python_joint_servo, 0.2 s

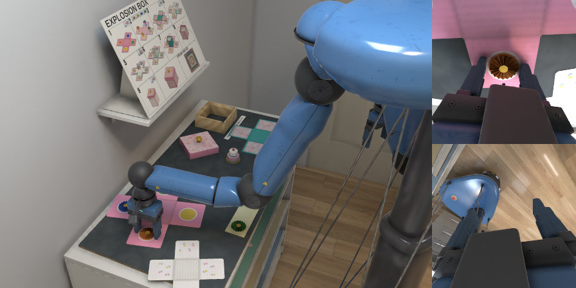R joints 36 -13 126 0 -112 -36, 289 -369 966, 0 0 -100, 0 -100 0, 94. L joints 45 14 83 0 -96 -100, 392 527 894, 0 0 -100, -82 -58 0, 58. Torso joints 800. Base. Camera -498 863 1881, 68 -45 -58, -54 -84 1
right.servo_j([0.633, -0.234, 2.196, 0.000, -1.962, -0.633])
right.gripper.move(0.094)
left.servo_j([0.782, 0.237, 1.440, -0.005, -1.676, -1.739])
left.gripper.move(0.058)
torso.move(0.800)
base.move(0.000, 0.000, 0.000)

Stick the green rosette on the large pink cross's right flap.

left.servo_j([0.779, 0.225, 1.499, -0.006, -1.722, -1.736])
